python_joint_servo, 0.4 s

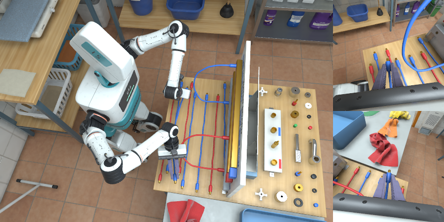R joints 125 34 -124 111 -94 97 -44, 473 -304 917, 23 -58 -78, -93 -37 0, 16. L joints 120 16 -120 115 -78 95 -3, 381 192 866, 10 56 -82, 99 -5 9, 16. Torso joints 250. Base. Camera 607 -512 2159, -20 38 -90, 95 31 -8
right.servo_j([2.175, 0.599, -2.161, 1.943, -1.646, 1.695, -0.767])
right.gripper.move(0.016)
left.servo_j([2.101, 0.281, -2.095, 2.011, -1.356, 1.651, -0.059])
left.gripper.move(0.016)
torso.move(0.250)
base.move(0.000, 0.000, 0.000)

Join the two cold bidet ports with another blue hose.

right.servo_j([2.311, 0.693, -2.076, 1.921, -1.694, 1.601, -1.269])
right.gripper.move(0.000)
left.servo_j([2.137, 0.255, -2.049, 2.147, -1.656, 1.452, -0.087])
left.gripper.move(0.000)
